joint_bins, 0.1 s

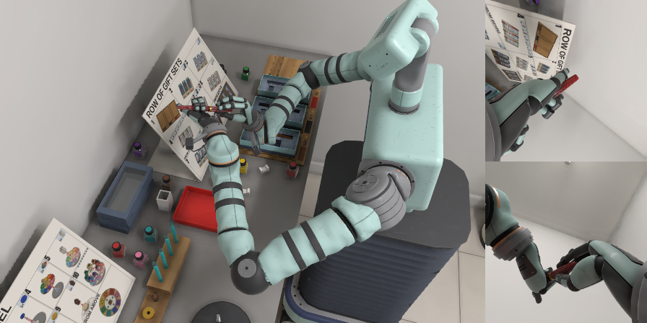R joints 52 31 -65 105 58 76 -76, 488 20 306, 83 47 31, -28 -14 95, 5, tips 12 30 104, 21 49 105, 5 46 104. L joints 60 53 -50 114 -12 -14 -94, 548 24 365, 35 -60 72, -49 54 68, 0, tips 55 -80 66, 19 -38 48, 4 -37 45. Torso joints 237. Base. Camera 209 791 1142, 16 -59 -79, -96 -27 0

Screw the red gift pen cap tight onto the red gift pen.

128 127 128 127 128 129 128 0 128 128 128 128 128 128 128 128 128 128 128 128 128 128 128 128 0 128 128 128 128 128 128 128 128 128 128 128 128 128
